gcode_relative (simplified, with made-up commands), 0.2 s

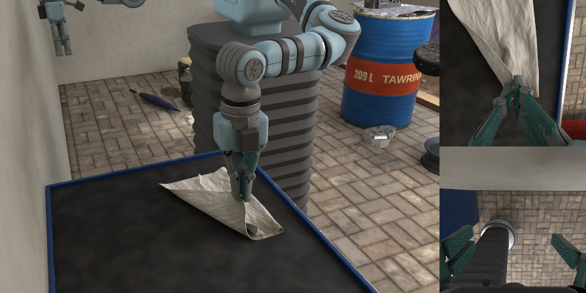R 553 -211 1126, 0 0 -100, 0 -100 0, 120. L 306 575 1035, 1 2 -100, -100 7 0, 2. Camera 563 1139 1456, -32 -82 -47, -93 37 -2

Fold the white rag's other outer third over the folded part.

T1 G91 G1 X-0.1 Y0.0 Z0.0
T2 G91 G1 X-10.1 Y-2.5 Z-24.9 A-0.3 B0.1 C-6.5 S5.6
